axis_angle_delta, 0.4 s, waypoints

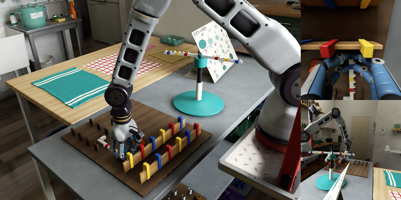R 632 288 883, 0 0 -100, -3 100 0, 0, tips 18 -8 144, 18 6 143, -18 12 145, -18 -11 146. Base. Camera 77 735 1499, 60 -63 -49, -74 -67 -4

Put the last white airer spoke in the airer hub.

position: 0.6 0.1 1.1; rotation: -0.01 -0.02 1.00 0.7; gripper: 3.0; thumb: 0.0 -1.4 0.2; index: 0.0 1.7 0.3; middle: 0.0 1.1 0.1; ring: 0.0 -1.1 0.1
base: 0.0 0.0 0.0
